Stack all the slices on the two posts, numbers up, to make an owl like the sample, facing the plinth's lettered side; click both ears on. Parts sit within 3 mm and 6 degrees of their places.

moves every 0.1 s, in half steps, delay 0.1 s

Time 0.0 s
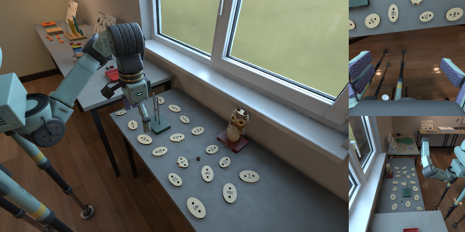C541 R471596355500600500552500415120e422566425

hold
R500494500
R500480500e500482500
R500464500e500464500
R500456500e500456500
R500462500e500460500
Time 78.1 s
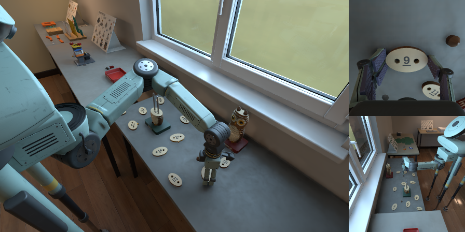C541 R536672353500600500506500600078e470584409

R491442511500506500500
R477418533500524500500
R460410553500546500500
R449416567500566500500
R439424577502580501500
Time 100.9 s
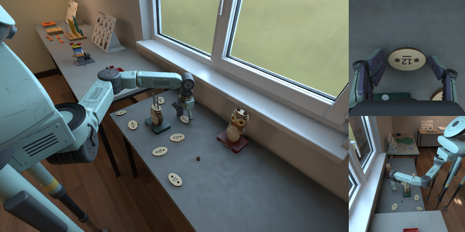C541 R514671441500600500557500417086e426602423

hold
hold
hold
hold
hold
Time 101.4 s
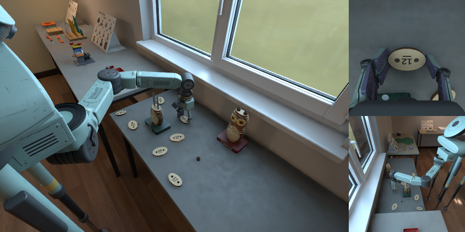C541 R514671441500600500557500418070e426602423

hold
hold
R500500500500500500492
hold
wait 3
R498470499500494500500
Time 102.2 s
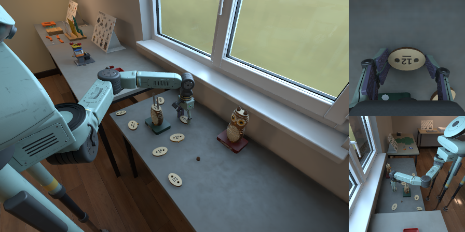C541 R514671441500600500557500418069e426602423

R496438499500482500500
R490424497500454500500
R484424495500426500500
R481432495500414500500
R479438494497412500500
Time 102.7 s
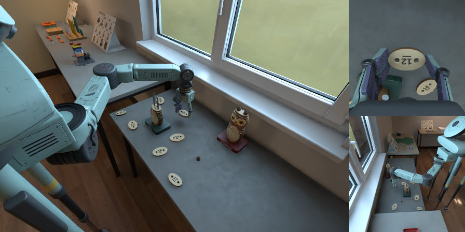C541 R512657440500600501581500441069e423593422

R478442493498408499500
R477442494500406500500
R474442494499408502500
R472444493499408502500
R473444492500408500500
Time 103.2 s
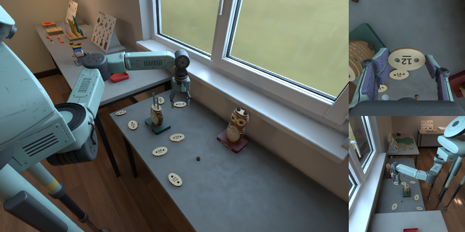C541 R507642439500600501599500513069e417583420

R472444490500410500500
R469446491498408499500
R468448492498408499500
R463448491499406502500e470478486
R463450489499408502500e472484488
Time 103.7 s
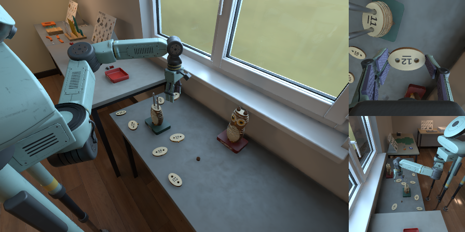C541 R498625436501600500547499588069e409570415

R460456489499410502500e467472481
R454458487500408500500e461482482
R446470485500408500500e449490480
R437484483499416502500e442498479
R440500483497442500500e443516485
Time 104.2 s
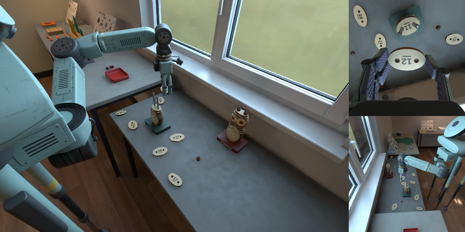C541 R486614433500600501463499593069e398566411

R450514486498470499500e450524489
R468514492499486502500
hold
hold
hold
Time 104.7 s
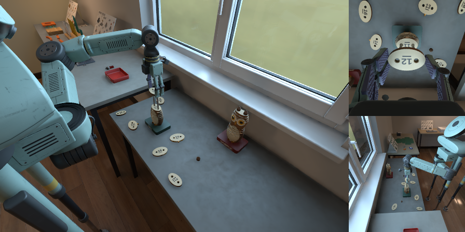C541 R475615430500600500438500578069e388568408

R500510503500502500500
R502520504
R502524504
R502524501
R500530500
